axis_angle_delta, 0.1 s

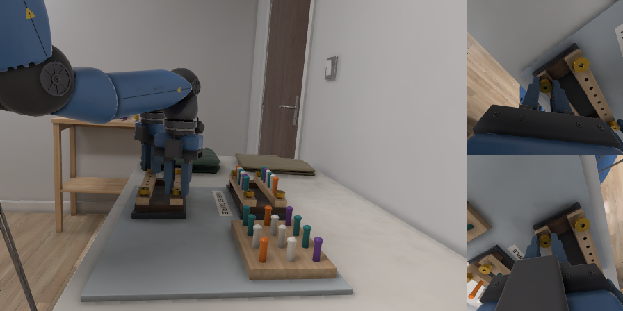R 437 61 852, 0 0 -100, -82 57 0, 25. L 424 272 852, 0 0 -100, 46 -89 0, 25. Base. Camera 232 -641 1067, 43 89 -18, 90 -42 7

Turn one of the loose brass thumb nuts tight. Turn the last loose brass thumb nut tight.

right position: 0.0 0.0 0.0; gripper: 4.0
left position: 0.0 0.0 0.1; rotation: 0.05 -0.57 0.82 0.1; gripper: 3.8
base: 0.0 0.0 0.0
